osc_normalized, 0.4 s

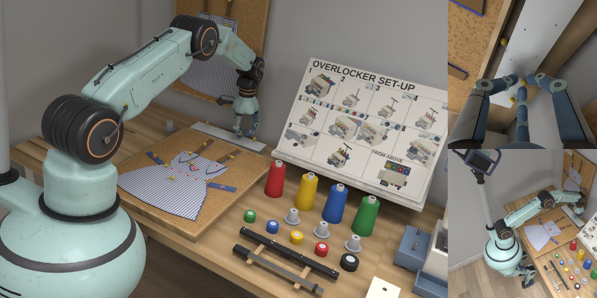R 648 -40 20, 3 0 -100, 100 -3 3, 18, tips 0 -17 146, 15 9 147, -14 8 146. Base. Camera -525 -574 668, 78 40 -49, 50 -86 9

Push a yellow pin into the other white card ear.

[0.000, 0.000, 0.000, 0.000, 0.000, 0.000, 0.88, 0.000, 0.021, 0.000, -0.030, -0.021, 0.000, 0.028, -0.012, 0.004, 0.000, 0.000, 0.000]
